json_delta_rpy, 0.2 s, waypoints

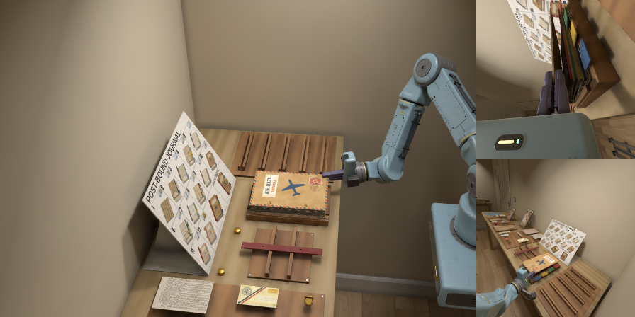R 493 -192 62, 96 26 -3, 0 -11 -99, 2. Base. Camera 455 1249 1240, 17 -78 -61, -98 -17 -5

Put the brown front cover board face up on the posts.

{"arm": {"position": {"x": 0.6, "y": 0.8, "z": 1.1}, "rotation": {"roll": -1.5, "pitch": -0.1, "yaw": 0.0}, "grip": 0.24}, "base": {"forward": 0.0, "left": -0.2, "turn_left": 0.0}}
